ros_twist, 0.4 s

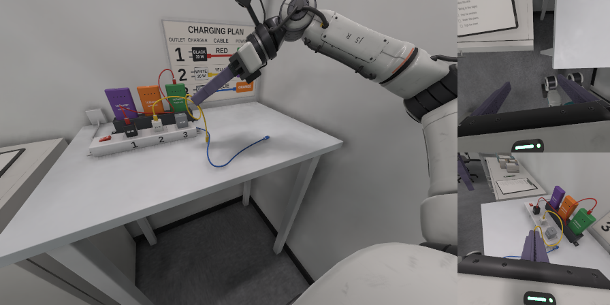R 526 -192 146, 46 66 -59, 82 -57 0, 2. L 400 280 94, 0 0 -100, 0 -100 0, 128. Base. Head -32 34. Camera 145 -47 250, 70 -44 -56, -53 -85 0

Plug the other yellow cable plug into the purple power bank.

right_twist: {linear: {x: 0.005, y: 0.004, z: -0.005}, angular: {x: -0.12, y: 0.11, z: -0.98}}
right_gripper: {position: 0.000}
left_twist: {linear: {x: 0.000, y: 0.000, z: 0.000}, angular: {x: 0.00, y: 0.00, z: 0.00}}
left_gripper: {position: 0.128}
cmd_vel: {linear: {x: 0.000, y: 0.000}, angular: {z: 0.000}}
head: {pan: 0.00, tilt: 0.00}
